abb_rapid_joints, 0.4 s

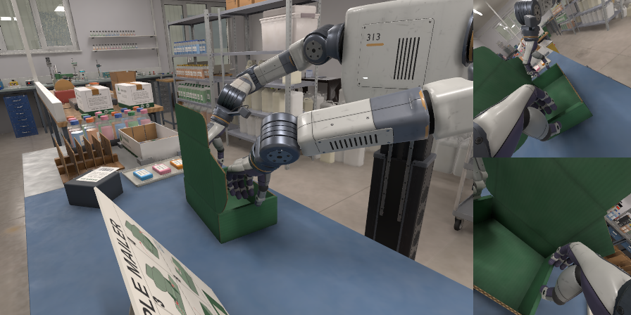R joints -16 70 -1 127 35 -64 55, 428 -378 94, -1 1 -100, 98 -21 -1, 47, tips 16 14 124, 21 74 125, 3 79 125, -12 79 122, -27 81 109. L joints 79 8 -100 72 -56 47 120, 488 -141 102, -8 -13 -99, 26 95 -15, 23, tips 15 -28 124, 21 -66 125, 4 -66 125, -13 -67 122, -28 -69 109. Torso joints 778. Base. Camera 933 279 428, -64 -68 -35, -71 70 -5
T_ROB_R: MoveAbsJ [-16.4,70.0,-1.3,127.4,34.9,-64.0,55.2], vmax, fine, tool0;
T_ROB_R: g_MoveTo 47.1;
T_ROB_R: Set_thumb [15.9,14.4,123.7];
T_ROB_R: Set_index [21.2,74.2,124.8];
T_ROB_R: Set_middle [3.1,78.7,124.7];
T_ROB_R: Set_ring [-12.4,78.7,121.8];
T_ROB_R: Set_little [-27.4,81.1,108.8];
T_ROB_L: MoveAbsJ [78.7,8.0,-99.8,71.8,-56.1,47.0,120.0], vmax, fine, tool0;
T_ROB_L: g_MoveTo 23.3;
T_ROB_L: Set_thumb [14.8,-27.8,124.4];
T_ROB_L: Set_index [21.1,-66.2,125.0];
T_ROB_L: Set_middle [3.9,-66.0,125.2];
T_ROB_L: Set_ring [-12.7,-66.8,121.6];
T_ROB_L: Set_little [-27.6,-69.1,108.8];
Set_torso [778.0];
Set_base [0.0,0.0,0.0];

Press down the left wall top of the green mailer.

T_ROB_R: MoveAbsJ [-17.3,68.7,-2.1,126.3,32.7,-62.0,55.0], vmax, fine, tool0;
T_ROB_R: g_MoveTo 45.5;
T_ROB_R: Set_thumb [14.9,16.3,124.6];
T_ROB_R: Set_index [21.2,77.0,125.8];
T_ROB_R: Set_middle [4.0,77.7,124.7];
T_ROB_R: Set_ring [-12.4,78.6,122.0];
T_ROB_R: Set_little [-27.4,81.2,108.7];
T_ROB_L: MoveAbsJ [79.2,9.2,-100.3,73.1,-57.5,45.3,119.8], vmax, fine, tool0;
T_ROB_L: g_MoveTo 23.2;
T_ROB_L: Set_thumb [14.7,-27.9,124.5];
T_ROB_L: Set_middle [3.9,-66.5,125.1];
T_ROB_L: Set_ring [-12.7,-66.7,121.7];
T_ROB_L: Set_little [-27.5,-69.0,108.8];
Set_torso [777.2];
